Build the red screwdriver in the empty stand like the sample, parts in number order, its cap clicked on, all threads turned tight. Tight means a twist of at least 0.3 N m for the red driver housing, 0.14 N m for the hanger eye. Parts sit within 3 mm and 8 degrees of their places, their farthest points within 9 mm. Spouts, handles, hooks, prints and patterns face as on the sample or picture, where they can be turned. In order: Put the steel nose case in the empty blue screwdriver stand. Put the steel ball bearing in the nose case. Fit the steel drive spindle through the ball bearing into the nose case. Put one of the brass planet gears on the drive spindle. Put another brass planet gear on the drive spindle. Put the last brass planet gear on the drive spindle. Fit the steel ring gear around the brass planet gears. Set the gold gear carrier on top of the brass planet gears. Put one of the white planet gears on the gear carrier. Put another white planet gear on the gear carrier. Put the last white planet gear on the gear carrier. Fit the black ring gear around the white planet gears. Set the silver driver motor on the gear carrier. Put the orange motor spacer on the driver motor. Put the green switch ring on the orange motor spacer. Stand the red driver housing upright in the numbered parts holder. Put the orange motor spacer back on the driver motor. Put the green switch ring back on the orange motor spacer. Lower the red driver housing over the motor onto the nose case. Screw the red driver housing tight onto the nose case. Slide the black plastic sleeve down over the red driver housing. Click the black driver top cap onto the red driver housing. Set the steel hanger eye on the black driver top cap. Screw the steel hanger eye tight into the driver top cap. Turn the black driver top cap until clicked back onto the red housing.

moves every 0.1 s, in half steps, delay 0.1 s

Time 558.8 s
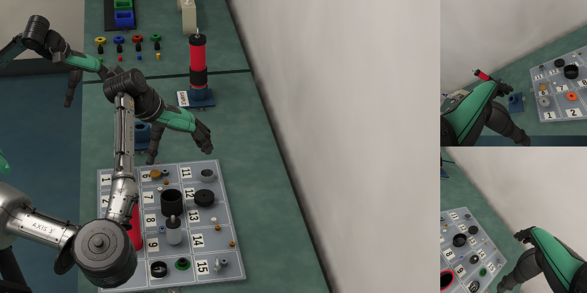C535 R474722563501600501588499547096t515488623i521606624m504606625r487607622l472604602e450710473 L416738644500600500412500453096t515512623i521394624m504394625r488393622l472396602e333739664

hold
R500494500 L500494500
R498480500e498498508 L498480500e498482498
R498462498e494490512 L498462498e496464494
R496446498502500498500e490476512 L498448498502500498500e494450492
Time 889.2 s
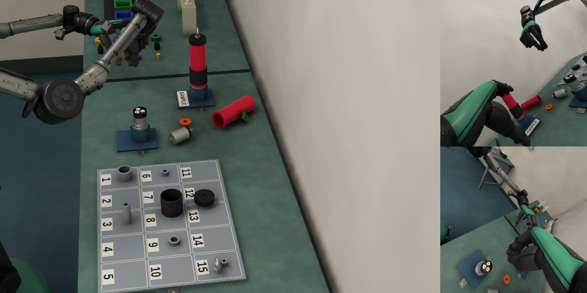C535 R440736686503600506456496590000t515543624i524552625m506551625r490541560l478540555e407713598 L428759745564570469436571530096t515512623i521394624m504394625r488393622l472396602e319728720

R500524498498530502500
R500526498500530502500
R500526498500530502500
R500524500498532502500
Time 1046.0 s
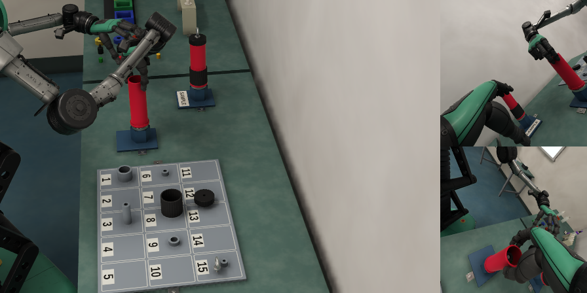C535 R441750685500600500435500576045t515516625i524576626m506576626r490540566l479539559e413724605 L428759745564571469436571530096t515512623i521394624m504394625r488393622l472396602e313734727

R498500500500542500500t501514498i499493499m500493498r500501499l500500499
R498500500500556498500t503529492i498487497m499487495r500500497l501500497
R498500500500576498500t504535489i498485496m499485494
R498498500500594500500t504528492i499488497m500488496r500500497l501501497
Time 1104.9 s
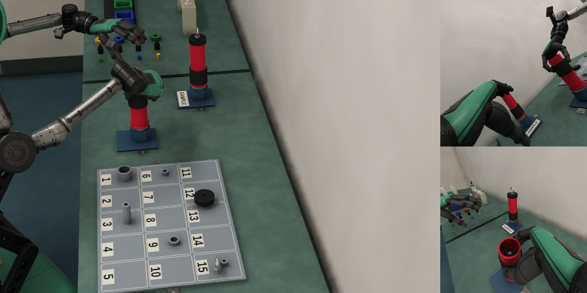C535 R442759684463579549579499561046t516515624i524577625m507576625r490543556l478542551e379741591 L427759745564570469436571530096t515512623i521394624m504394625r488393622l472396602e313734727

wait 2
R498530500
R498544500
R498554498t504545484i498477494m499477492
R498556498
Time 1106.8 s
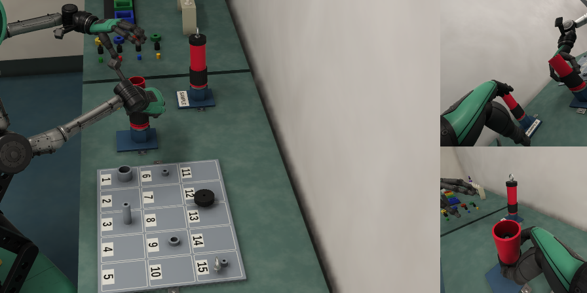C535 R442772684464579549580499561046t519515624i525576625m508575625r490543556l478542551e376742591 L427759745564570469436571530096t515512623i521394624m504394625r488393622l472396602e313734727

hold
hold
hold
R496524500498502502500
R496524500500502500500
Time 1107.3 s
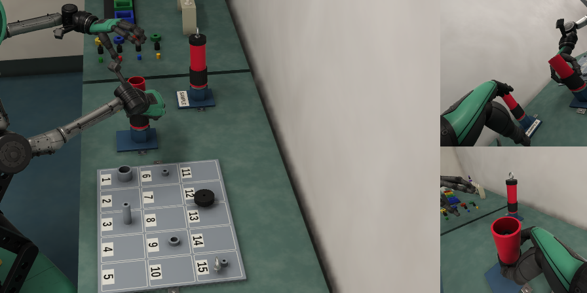C535 R442774684464579549579499561046t520515624i525576625m508575625r490543556l478542551e376742592 L427759745564570469436571530096t515512623i521394624m504394625r488393622l472396602e313734727

R496526500500504500500
R498526500500504500500
R498526500500504500500
R498528500500504500500
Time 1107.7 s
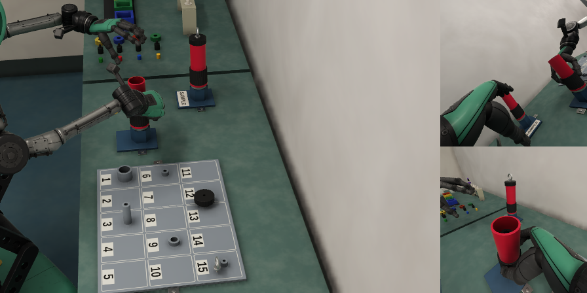C535 R442774684466578552581497559046t520515624i525576625m508575625r490543556l478542551e374742591 L427759745564570469436571530096t515512623i521394624m504394625r488393622l472396602e313734727

R498528500498506500500
R498528500498506500500
R498528500498506500500
R498528500498506500500
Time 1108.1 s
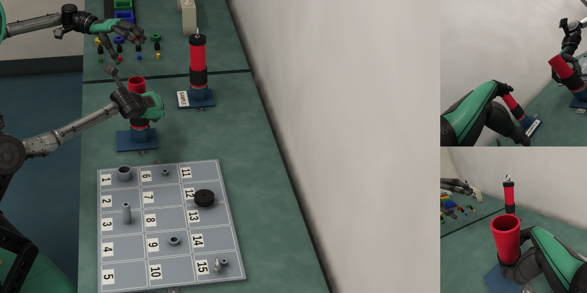C535 R443774684468578554582495556046t520514624i526576625m508575624r490543556l478542551e372743591 L427759745564570469436571530096t515512623i521394624m504394625r488393622l472396602e313734727

R498528500496508502500
R498528500
R498528500496504502500
hold
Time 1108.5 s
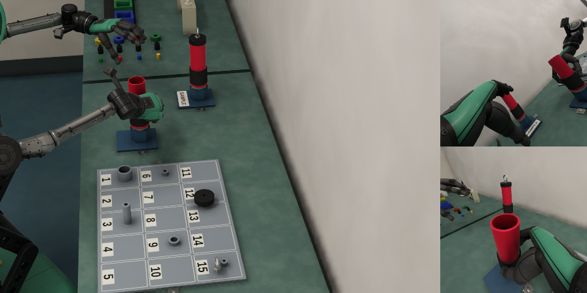C535 R443775683470578555585494553046t520514624i526576625m508575624r490543556l478542551e371743591 L427759745564570469436571530096t515512623i521394624m504394625r488393622l472396602e313734727

hold
hold
R498518502
R498510502
R498504502
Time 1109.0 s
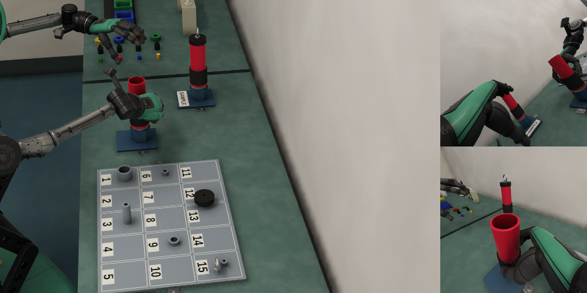C535 R443775683470578555585495553046t520514624i525576625m507575624r490543556l478542551e370743591 L427759745564570469436571530096t515512623i521394624m504394625r488393622l472396602e313734727

R498500502
R498500502
R498500500
hold
hold
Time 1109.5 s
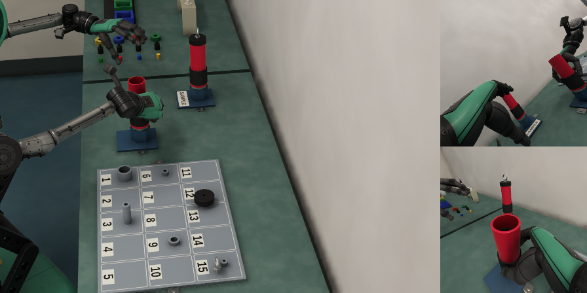C535 R442774684470578555585496552046t518515624i525576625m507575625r490543556l478542551e370743591 L428759745564571469436571530096t515512623i521394624m504394625r488393622l472396602e313734727

Rt502536490i497482496m499483495
Rt500513499i499494500m500494499
Rt500499500i500501500m500501500
Rt500499500
Rt500499500i500501500m500501500
Rt500499500i500502500m500502500
Rt499495499i500505500m500505500r500499501l500499501
Rt498492500i500511500m500512500r500500503l501498503
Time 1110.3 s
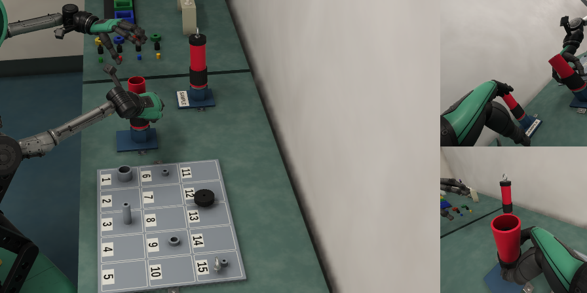C535 R442775683470578554585496552052t518512624i525579625m507578625r490543556l478542551e370743591 L428759745564571469436571530096t515512623i521394624m504394625r488393622l472396602e313734727

Rt498494500i499508500m500509500r500499504l501498505
Rt498498500i499502500m500504500
Rt498501500r500497504
Rr500498504l500500502
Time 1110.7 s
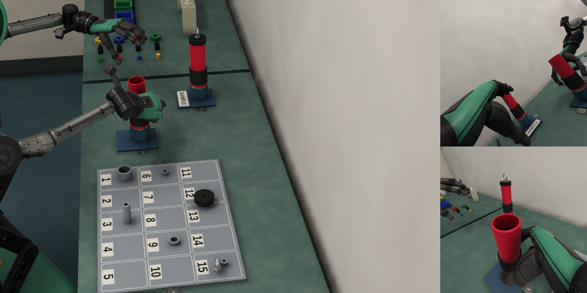C535 R442775683470578554585496552068t516505624i524588625m507588625r490542560l479539556e370743591 L428759745564571469436571530096t515512623i521394624m504394625r488393622l472396602e313734727

hold
Rt500501500r500500502l500500502
Rr500500502l500500502
R502498498
R506484490t500505500i500498500m499497500
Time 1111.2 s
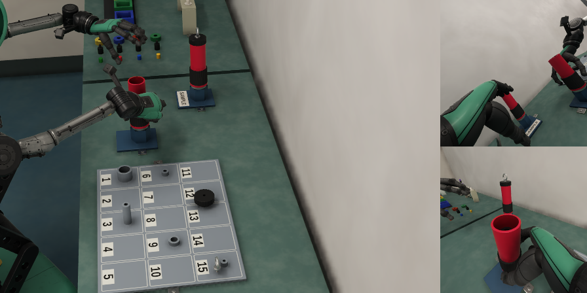C535 R442775684470578554585496552066t515506624i524587626m507588625r490540565l478539559e370743591 L428759745564571469436571530096t515512623i521394624m504394625r488393622l472396602e313734727

R511466478t500501500i500499500m499498500
R517452467m500499500
R523446461
R528448453494504498500e517490481
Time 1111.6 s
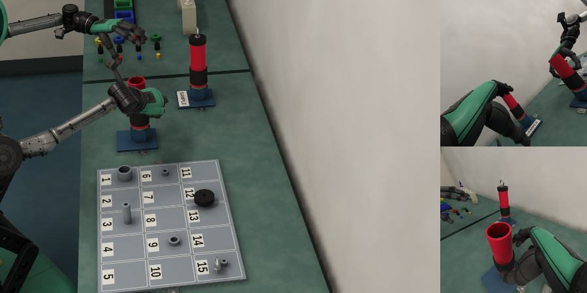C535 R445767679470578555585496552063t515508624i524586626m506586625r490540566l478539559e371742589 L428759745564571469436571530096t515512623i521394624m504394625r488393622l472396602e313734727

R536454443486506497500e521486479
R547474428478510495500e527482475
R557496416472512495500e527480469
R559516408470512493500
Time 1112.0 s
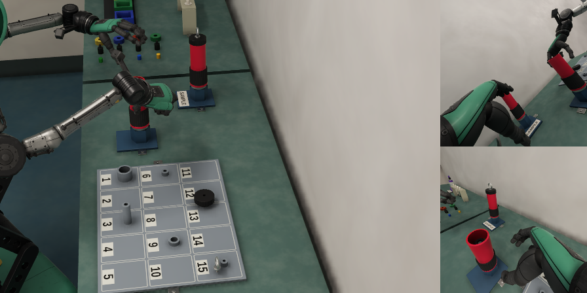C535 R453760665475585547588499548063t515508624i524586626m507586625r490540566l478539559e376739584 L428759745564571469436571530096t515512623i521394624m504394625r488393622l472396602e313734727

R561522406472512491500
R561526408472514491500
R561524410472514491500
R559526410472514489500
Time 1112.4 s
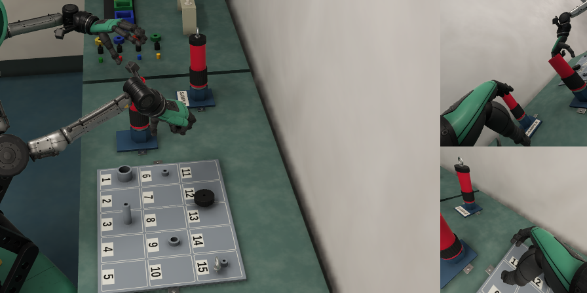C535 R466765646484594531592503539063t515508624i524586626m507586625r490540566l478539559e380735578 L428759745564571469436571530096t515512623i521394624m504394625r488393622l472396602e313734727

R559528410472514489500
R557530410474516489500
R557532412474514489500
R553542418476514489500
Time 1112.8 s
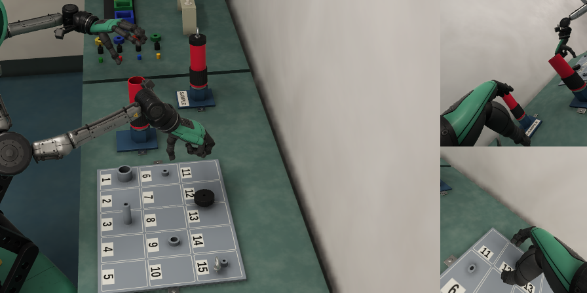C535 R478771626493599514596503529063t515508624i524586626m507586625r490540566l478539559e383732574 L428759745564571469436571530096t515512623i521394624m504394625r488393622l472396602e313734727

R547548428478512489500
R530550451486508491500
R515544475492504494500
R504528494
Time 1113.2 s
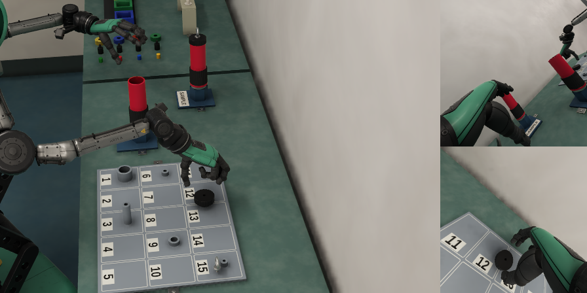C535 R487781613499600501598500522063t515508624i524586626m507586625r490540566l478539559e385731574 L428759745564571469436571530096t515512623i521394624m504394625r488393622l472396602e313734727

hold
hold
hold
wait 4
R502516502
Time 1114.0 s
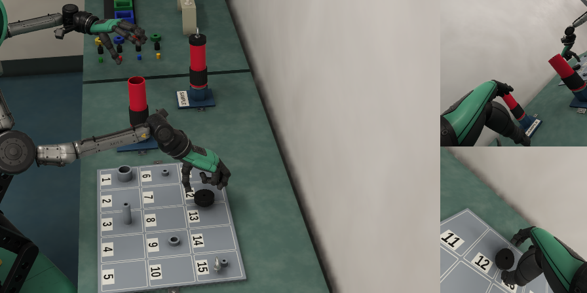C535 R487783613500600500598500521063t515508624i524586626m507586625r490540566l478539559e385731575 L428759745564571469436571530096t515512623i521394624m504394625r488393622l472396602e313734727

R502532502
R502540502
R502534500
R500520500
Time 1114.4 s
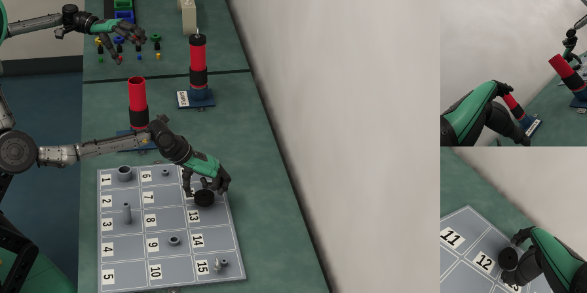C535 R487789613500600500598500521063t515508624i524586626m507586625r490540566l478539559e385732577 L428759745564571469436571530096t515512623i521394624m504394625r488393622l472396602e313734727

hold
hold
R500500500
Rt500503500i500498500m500497500
Rt500505500i500495500m500495500
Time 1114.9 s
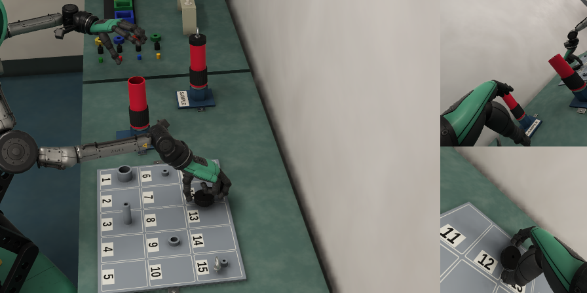C535 R488791613500600500598500521063t515508624i524586626m507586625r490540566l478539559e385733577 L428759745564571469436571530096t515512623i521394624m504394625r488393622l472396602e313734727

Rt500505500m500495500
Rt500505500i500495500m500495500
Rt500504500i500495500m500495500
Rt500504500i500495500m500495500
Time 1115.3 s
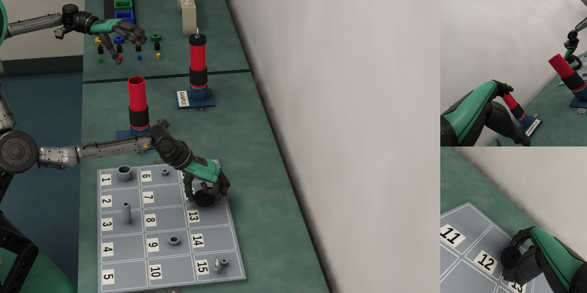C535 R488791613500600500598500521051t515514624i524580626m506579625r490540566l478539559e385733577 L428759745564571469436571530096t515512623i521394624m504394625r488393622l472396602e313734727

Rt500504500i500495500m500495500
Rt500499500i500495500m500501500
Ri500494500
Rt500509499i499496499m500495499
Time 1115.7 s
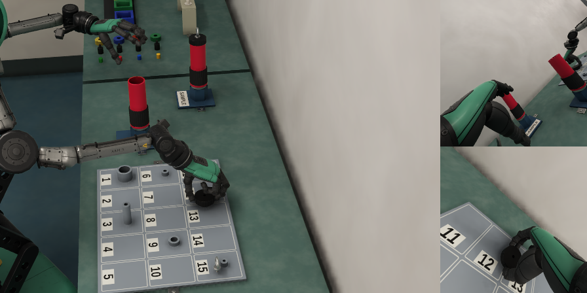C535 R488791613500600500598500521047t515514624i524574626m507577625r490540566l478539559e385733577 L428759745564571469436571530096t515512623i521394624m504394625r488393622l472396602e313734727

Rt502527495i499490498m499487497r500501498l501500498
Rt504541487i498483495m499481494r500500497
Rt504543485i498480494m499480493r500500497l501500497
Rt504543485i498478494m500478493r500500497
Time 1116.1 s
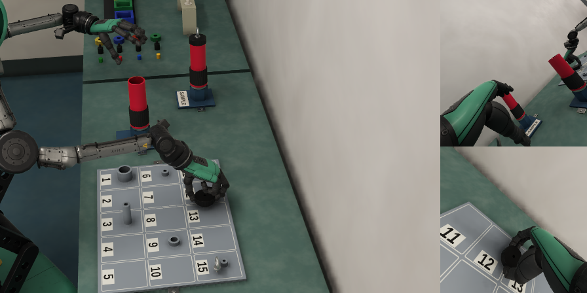C535 R488791613500600500598500521042t515517624i524573625m506576625r490540563l479539557e385733577 L428759745564571469436571530096t515512623i521394624m504394625r488393622l472396602e313734727

Rr500500497l500500498
Rt504542485i497478494r500500497l500500498
Rr500500497l500501498
Rt503533491i497484496m499483495
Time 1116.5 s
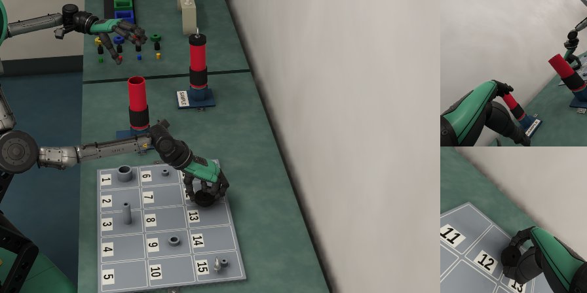C535 R488791613500600500598500521042t515517624i524573625m507575625r491540560l479539554e385733577 L428759745564571469436571530096t515512623i521394624m504394625r488393622l472396602e313734727

Rt501512498i500494499m500494499r500500501l500500501
Rt500499500i501500500m500501500
Rt500499500i501501500m500501500
Rt500499500i500502500m500502500
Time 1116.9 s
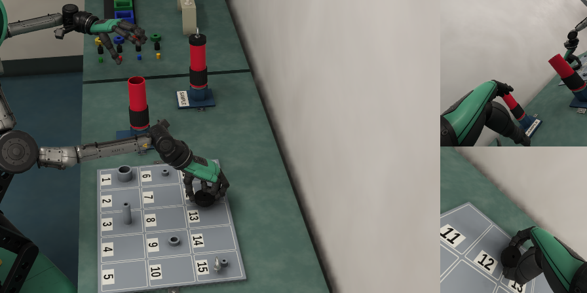C535 R488791613500600500598500521046t515515624i525574625m507577625r491540560l479540555e385733577 L428759745564571469436571530096t515512623i521394624m504394625r488393622l472396602e313734727

Rt500499500i500502500m500502500
Rt500495500i500505500m500506500r500500501l500500501
Rt500491500i499510500m500510500r500500502l500500502
Rt500494500m500507500r500501503
Rt500498500m500502500r499501503l500500502
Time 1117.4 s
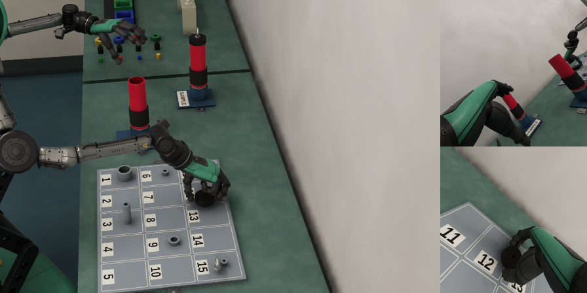C535 R488791613500600500598500521058t515509625i525581626m507583625r491540562l478540556e385733577 L428759745564571469436571530096t515512623i521394624m504394625r488393622l472396602e313734727

Rr500500502
Rr500500502l500500502
Rr500500502
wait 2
R500484500
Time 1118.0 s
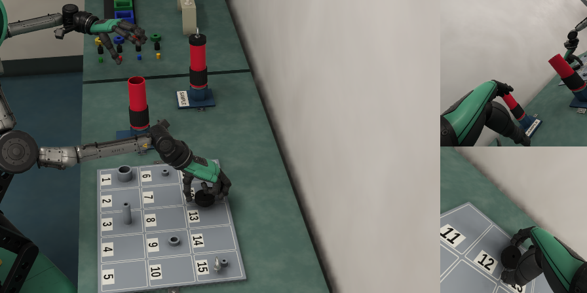C535 R488791613500600500598500521063t515507625i524585625m507586626r490540566l478540559e385733577 L428759745564571469436571530096t515512623i521394624m504394625r488393622l472396602e313734727

R500468500
R500462500
R500468500
R500480500
